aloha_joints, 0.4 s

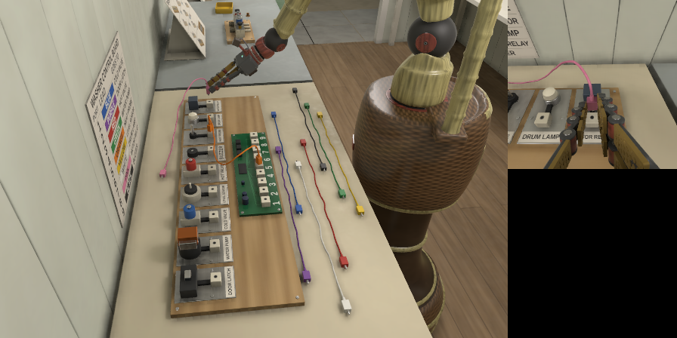R joints 23 8 67 75 117 36 32, 709 -134 98, 78 23 -58, 28 -96 0, 16. Torso joints 274. Base. Camera 344 1217 807, 13 -78 -62, -99 -15 -1
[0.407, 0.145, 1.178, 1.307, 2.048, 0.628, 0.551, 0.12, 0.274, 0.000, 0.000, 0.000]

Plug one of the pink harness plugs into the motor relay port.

[0.407, 0.154, 1.186, 1.299, 2.058, 0.631, 0.542, 0.00, 0.274, 0.000, 0.000, 0.000]
